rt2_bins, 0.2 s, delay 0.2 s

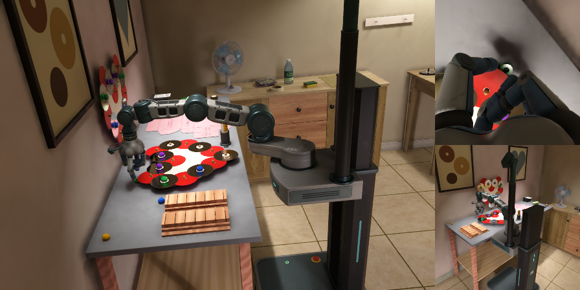R 754 -117 53, 5 -1 -100, -6 -100 0, 50, tips 0 -35 158, -23 0 98, 0 35 157, 13 0 133. Base. Camera 390 1329 793, -1 -91 -41, -100 5 -9

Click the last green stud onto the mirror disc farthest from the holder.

0 128 128 119 128 130 129 175 128 128 128 128 128 128 128 128 128 128 128 128 128 128 128
